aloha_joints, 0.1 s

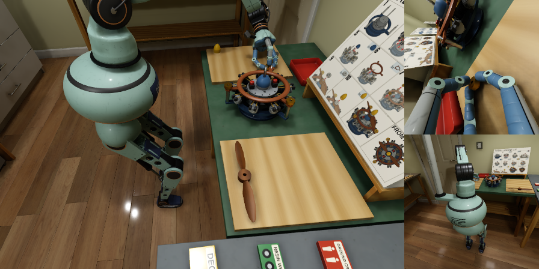R joints -26 63 74 -58 84 -31, 512 47 834, 3 -89 -45, -1 45 -89, 17, tips 0 -11 142, 18 5 145, -18 5 145. Torso joints 268. Base. Camera 204 -758 1342, 2 67 -74, 100 -8 -4
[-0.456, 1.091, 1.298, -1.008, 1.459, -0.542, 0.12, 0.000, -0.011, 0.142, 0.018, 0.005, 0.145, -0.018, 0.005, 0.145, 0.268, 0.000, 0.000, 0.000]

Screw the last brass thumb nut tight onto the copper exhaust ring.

[-0.456, 1.095, 1.295, -1.008, 1.457, -0.540, 0.01, 0.000, -0.011, 0.142, 0.006, 0.003, 0.140, -0.005, 0.003, 0.140, 0.268, 0.000, 0.000, 0.000]
